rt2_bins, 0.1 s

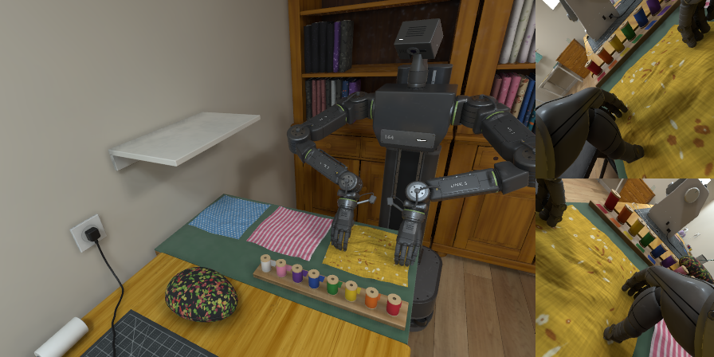R 537 -87 12, 1 0 -100, 99 11 1, 60, tips 13 0 104, 18 73 105, 3 74 105, -10 73 102, -23 74 92. L 521 85 12, 0 0 -100, -100 -2 0, 56, tips 12 -4 104, 18 -73 105, 3 -73 105, -10 -73 102, -23 -75 92. Base. Camera 1309 166 673, -73 -52 -45, -54 83 -9

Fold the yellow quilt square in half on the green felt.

0 128 128 127 129 126 128 112 128 129 128 128 128 128 128 128 128 128 128 128 128 128 128 128 128 127 128 128 128 81 128 128 128 128 128 128 128 128 128 128 128 128 128 128 128 128 128 128
